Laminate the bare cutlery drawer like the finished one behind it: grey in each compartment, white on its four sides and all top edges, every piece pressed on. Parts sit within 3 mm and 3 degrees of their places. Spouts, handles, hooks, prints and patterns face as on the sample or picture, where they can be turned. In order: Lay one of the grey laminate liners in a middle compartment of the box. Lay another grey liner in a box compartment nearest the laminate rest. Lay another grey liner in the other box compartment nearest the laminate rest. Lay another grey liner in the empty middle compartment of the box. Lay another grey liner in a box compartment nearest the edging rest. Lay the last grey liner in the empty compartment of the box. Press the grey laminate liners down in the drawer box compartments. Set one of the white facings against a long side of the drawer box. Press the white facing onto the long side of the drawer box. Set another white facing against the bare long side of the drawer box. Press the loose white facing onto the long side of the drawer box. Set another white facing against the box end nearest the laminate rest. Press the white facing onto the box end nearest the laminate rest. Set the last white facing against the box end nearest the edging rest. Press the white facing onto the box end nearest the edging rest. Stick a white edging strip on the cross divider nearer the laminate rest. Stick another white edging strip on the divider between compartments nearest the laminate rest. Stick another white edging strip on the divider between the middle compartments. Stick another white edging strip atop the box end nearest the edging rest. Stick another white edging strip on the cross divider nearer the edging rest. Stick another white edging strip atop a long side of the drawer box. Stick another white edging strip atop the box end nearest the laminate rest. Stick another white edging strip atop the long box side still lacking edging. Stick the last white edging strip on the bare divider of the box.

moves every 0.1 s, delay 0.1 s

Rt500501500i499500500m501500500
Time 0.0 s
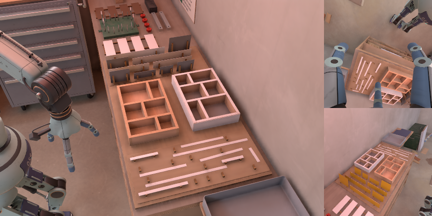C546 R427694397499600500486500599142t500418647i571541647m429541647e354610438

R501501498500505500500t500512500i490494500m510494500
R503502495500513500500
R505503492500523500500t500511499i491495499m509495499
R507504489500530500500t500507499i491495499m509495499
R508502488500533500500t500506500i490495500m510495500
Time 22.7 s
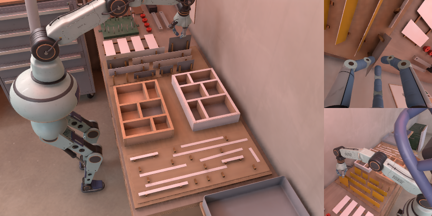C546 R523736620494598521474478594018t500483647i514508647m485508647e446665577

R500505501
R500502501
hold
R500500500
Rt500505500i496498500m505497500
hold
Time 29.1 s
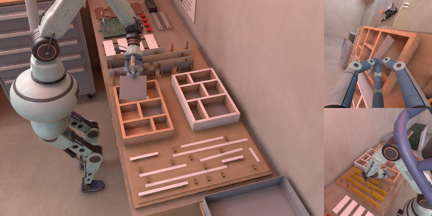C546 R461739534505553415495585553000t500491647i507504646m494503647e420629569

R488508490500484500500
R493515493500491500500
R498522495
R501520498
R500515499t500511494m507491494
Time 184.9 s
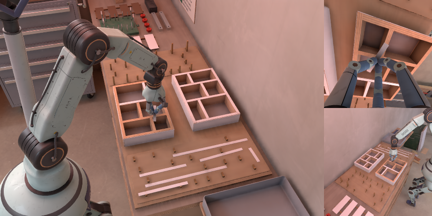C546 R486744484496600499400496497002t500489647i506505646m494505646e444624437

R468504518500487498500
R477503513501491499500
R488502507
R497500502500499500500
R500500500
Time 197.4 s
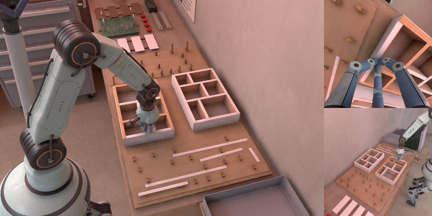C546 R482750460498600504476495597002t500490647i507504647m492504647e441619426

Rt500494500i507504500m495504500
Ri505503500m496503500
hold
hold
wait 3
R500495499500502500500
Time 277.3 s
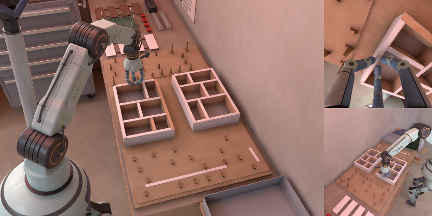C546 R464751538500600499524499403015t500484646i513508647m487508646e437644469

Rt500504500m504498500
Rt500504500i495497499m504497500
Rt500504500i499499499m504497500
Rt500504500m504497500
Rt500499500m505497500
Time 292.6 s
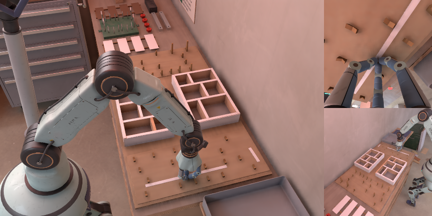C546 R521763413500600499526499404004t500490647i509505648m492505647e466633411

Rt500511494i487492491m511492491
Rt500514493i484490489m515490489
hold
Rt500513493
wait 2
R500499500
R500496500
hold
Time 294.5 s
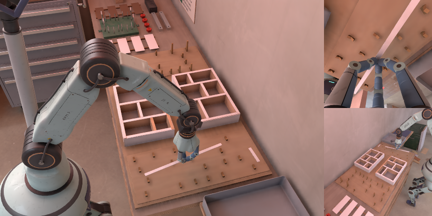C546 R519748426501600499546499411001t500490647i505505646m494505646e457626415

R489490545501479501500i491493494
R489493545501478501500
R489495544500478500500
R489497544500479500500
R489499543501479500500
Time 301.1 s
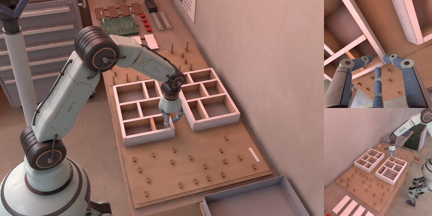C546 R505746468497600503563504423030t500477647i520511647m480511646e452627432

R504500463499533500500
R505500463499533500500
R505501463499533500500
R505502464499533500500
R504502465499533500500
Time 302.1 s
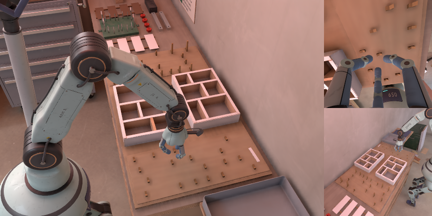C546 R510748427500600502441502419030t500477647i520511647m480511646e451622415

R505508462498533500500
R505510461499532501500
R506511461499532501500
R505511466499527500500
R504510474499519500500
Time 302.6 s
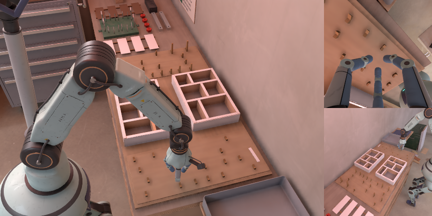C546 R512753408499600500408499462030t500477647i520511647m480511646e455624409

R502507485499511500500
R500503494
hold
hold
hold
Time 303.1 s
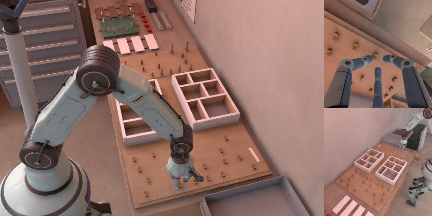C546 R512755403499600499403499475030t500477647i520511647m480511646e457626406

R500506501
R500511501
R500513501
R499512501
R499511501
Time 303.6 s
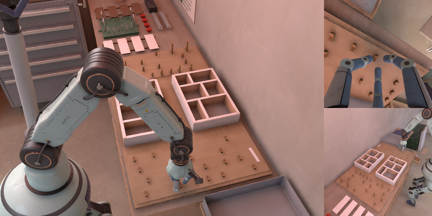C546 R512760403499600499403499475030t500477647i520511647m480511646e460628406

R499509500
R496505499
R491501497
R489500497
R487500497
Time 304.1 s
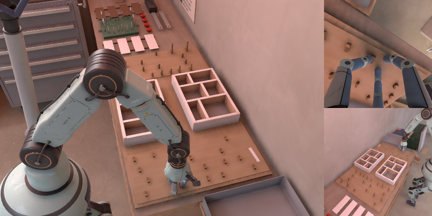C546 R510763402500600499403500475031t500476647i520511647m480511646e461628406

R487501496
R488501496t500503499
R488501496
R487501496
R487500497t500503499
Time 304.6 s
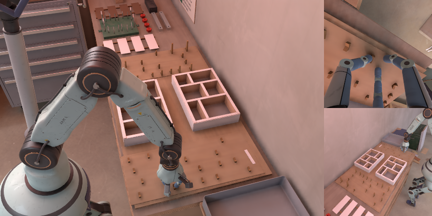C546 R503763401500600499403500475031t500476647i520511647m480511646e458626406

R488500497
R488501496t500503499
R488501496
R488500497
R488500497t500502500
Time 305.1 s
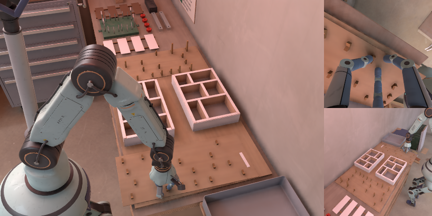C546 R497763399500600499403500475029t500478646i520511647m480511646e455624405

R489500497
R490501497
R494501498
R498500499
R500496500
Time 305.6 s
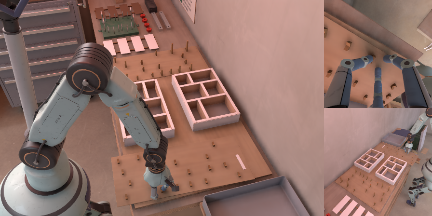C546 R492762398500600499403500475029t500478647i520511647m480511646e453622404

R501491500
R501488500t500500499
R501487500t500499500
R502488501t500498500
R502490501
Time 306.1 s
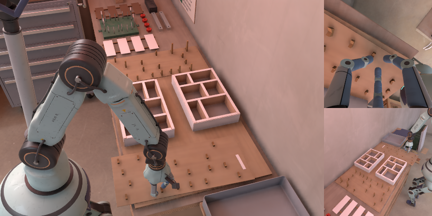C546 R492757398500600499403499475029t500478646i520511647m480511646e448619405

R501494500
hold
hold
hold
R507500503500492500500t500504500i496497500m504498500
R515500506500484500500
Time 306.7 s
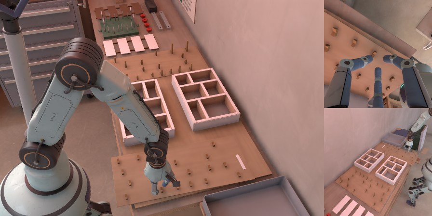C546 R493755398499600499403499475030t500477646i520511647m480511646e447619405

R523501509500476500500t500504500i496497500m504498500
R528501511501471500500t500504500i496498500m504497500
R529500512501469500500t500501500i497499499m502499499
R529500512500468500500t500502499i496498498m503498498
R530500512500467499500t500501500i498499499m502499499
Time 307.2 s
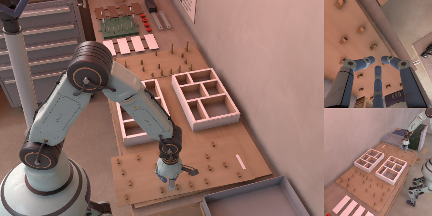C546 R507755403499600500428499430017t500483646i514508646m486508646e455624407

R530500512500468499500t500502499i497498499m503498499
R530500512500468500500
R530500512500468500500t500501500
R530500512501468500500t500499501i501501501m499501501
R530500512501468499500t500501500i499500500m500500501
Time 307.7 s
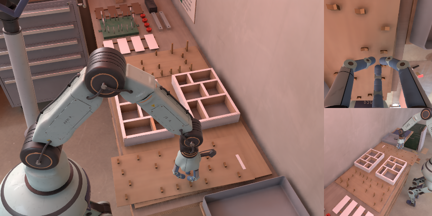C546 R523755410499600500481499402011t500485645i511506645m489506645e464631409

R530500512500468499500t500498501i502501502m497502502
R530500512500468500500t500502499i498499499m501499499
R529500512500467500500t500500501i502501501m499501501
R529501511501468499500
R528501511501468499500
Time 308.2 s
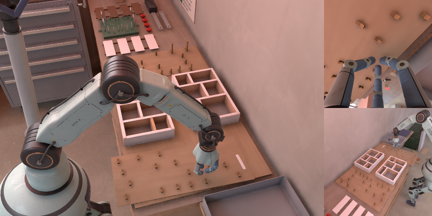C546 R538755415499600500535500406012t500485646i511506646m488507646e471638411

R528501511500468500500
R528500512500467500500
R528501512500468499500
R528501511500468499500
R529501512500468500500
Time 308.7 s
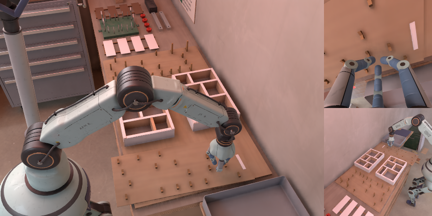C546 R555756422499600500585501448015t500484647i513507647m487508647e481652414

R530502513500468500500
R531503513500468500500
R532503513500468499500
R532503512501470499500
R527503510501476499500
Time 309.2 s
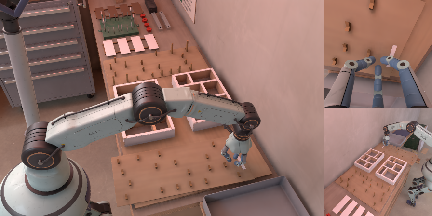C546 R570757428498600500600502500015t500484647i513507647m487508647e488669417

R520502508500482499500
R510501505500491499500
R503500502500497500500
R501499500
hold
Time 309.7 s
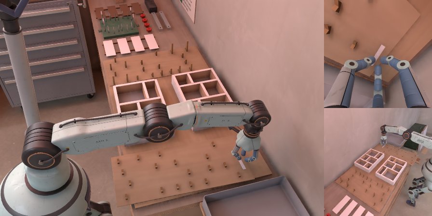C546 R578757431498600500596502527015t500484647i513507647m487508647e493691418

hold
hold
R500505500
R500511500
R500512500
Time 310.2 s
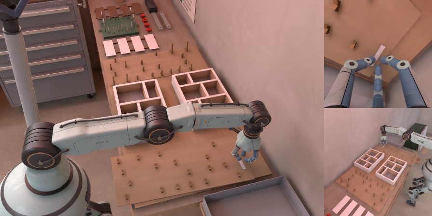C546 R579760431498600500596502527015t500484647i513507647m487508647e494693418

R500510500500500499500
R500508500
R500505500
hold
hold
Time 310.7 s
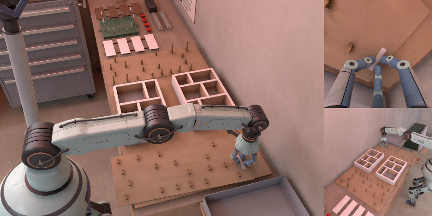C546 R579763431499600500596501527015t500484647i513507647m487508647e494692419

hold
R500501500
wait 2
Rt500505500i496498500m504497500
hold
Rt500505500i496497500m505497500
Rt500505500i495497500m505497500
R500502500t500505500i500499500m505497500
Rm506496499
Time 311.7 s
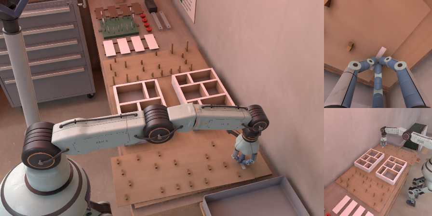C546 R579763431499600500596501527005t500490647i509506647m491506648e494691419

Rt500504498i495496497m505496497
Rt500508495i489493494m510493493
Rt500512492i484490490m514490489
Rm514490490
Rm513490490
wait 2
R500499501
R500496501
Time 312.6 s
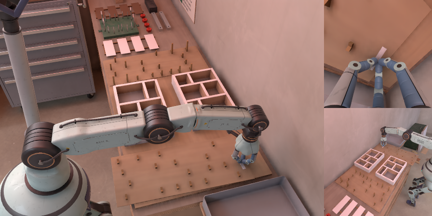C546 R579763431499600500596501527002t500491647i506506646m494506647e494692419

hold
hold
hold
R500502499t500514492i485489489m515489488
R500505500t500517490i481487485m519487485
R500504500t500518490m519486485
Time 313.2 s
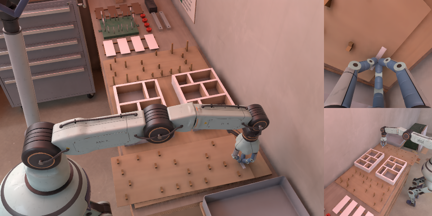C546 R579763431499600500596501527001t500490647i506506646m495506646e493691419

R500503500i480486485
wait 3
R500499500
R500497500
R501496500
Ri481487485m519487485
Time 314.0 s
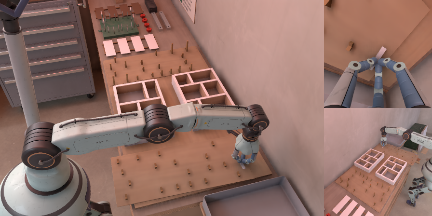C546 R579763431499600500596501527001t500490647i505505646m495505646e494691419

Rt500519489
hold
R499499500t500518490i482488486m518488486
R497490501t500516491i485489488m515489488
R494480503t500514492i486490490m514490490
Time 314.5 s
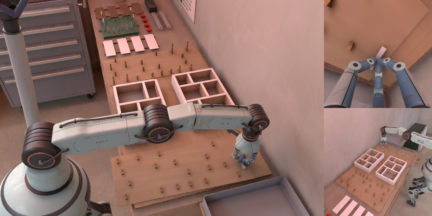C546 R578762431499600500596501527001t500490647i505505646m495505646e493691418

R483477508t500513493i488491491m512491491
R472479513500501500500i489491492m512491492
R463478516t500512494i489492493m511492493
R457478518i490492493
R452480520t500511494m510492493
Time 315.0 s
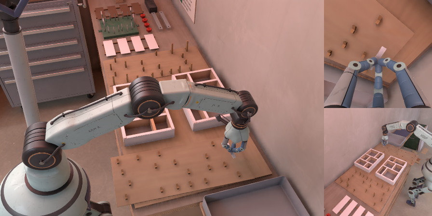C546 R563749438500600500597500526001t500490647i505505646m495505646e482657422

R450484521
R449489522500501501500
R449494522m510493493
R448498522
R449499522500501501500i491493494
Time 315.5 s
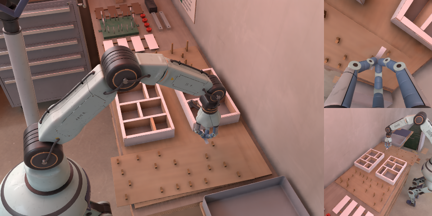C546 R536743450500600500597500525001t500490647i506505646m494505646e465636426

R449500522
R449502522t500511495
R449503523
R449503523500501501500
R450504522
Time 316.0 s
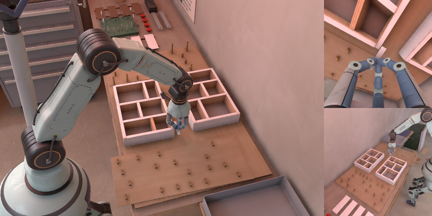C546 R508744463500600499597500524001t500490648i506505646m494505646e451625429

R451505521
R458505518
R469504514
R482503508
R493501503
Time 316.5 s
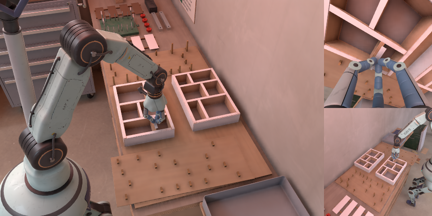C546 R490746471500600499597500524001t500490648i506505646m494505646e444622432

R499500501
hold
R500500500
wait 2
R502505500499500504500t500509495i493494495m507494495
R503510500498500507500t500508496i494495496m506495496
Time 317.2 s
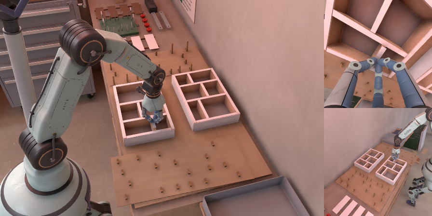C546 R489747472499600499597501524001t500490648i506505646m494505646e443622432

R503510500498500506500t500507497i495496497m505496497
R501507500499500503500t500506497i496496498m504496497
R500506500i497497498
R500505500t500505497m503497498
R500505500i497497498
